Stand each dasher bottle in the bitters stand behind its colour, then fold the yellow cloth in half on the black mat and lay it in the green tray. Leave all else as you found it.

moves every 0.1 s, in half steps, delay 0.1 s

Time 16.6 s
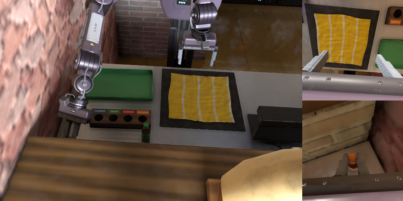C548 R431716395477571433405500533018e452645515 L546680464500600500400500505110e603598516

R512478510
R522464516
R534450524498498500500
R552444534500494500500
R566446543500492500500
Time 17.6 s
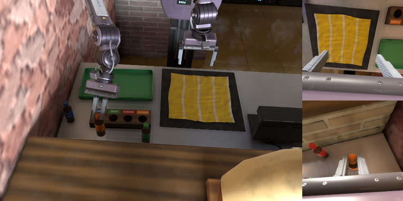C548 R459701412485570430402500521018e440632527 L546680464500600500400500505110e603598516

R591500554500484500500
R589500555500484500500e502488502
R589498553502486500500e506488499
R584498550502486500500e507496494
R577500547500486500500e507498492
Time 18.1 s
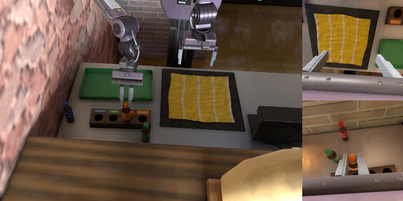C548 R483701426495571429400500507018e438629530 L546680464500600500400500505110e603598516

R563504538500490500500
R547506529500492500500
R528510519
R514510509
R507506505
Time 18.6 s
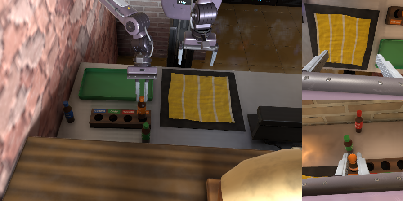C548 R495704434500571429400500499018e440630529 L546680464500600500400500505110e603598516

hold
hold
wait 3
R502498500
hold
hold
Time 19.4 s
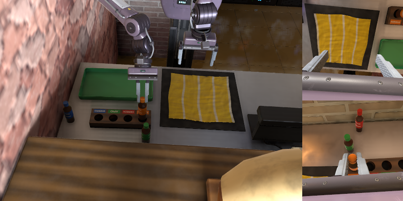C548 R496704434500571429400500499018e440630528 L546680464500600500400500505110e603598516

hold
R503502504
R503508504
R501512504
R500514502
R502516502
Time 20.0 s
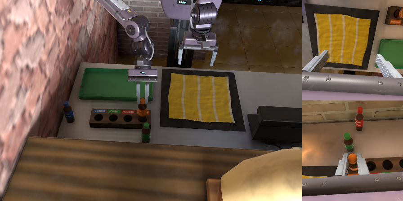C548 R495707434500571429400500499018e440631528 L546680464500600500400500505110e603598516

R503516504
R503514504
R503512504
R502506502
hold
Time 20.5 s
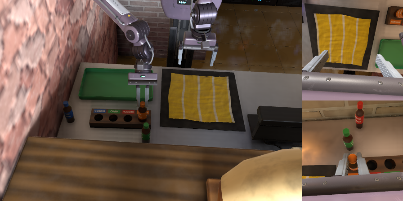C548 R496711434500571429400500499018e440633527 L546680464500600500400500505110e603598516

hold
hold
R503506504
R503514504500500500528
R500510502
R500502502
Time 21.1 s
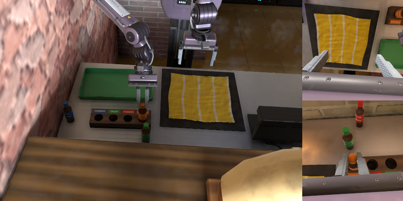C548 R496713434501571430400500499018e440634527 L546680464500600500400500505110e603598516

hold
hold
hold
R502496502
R502488502
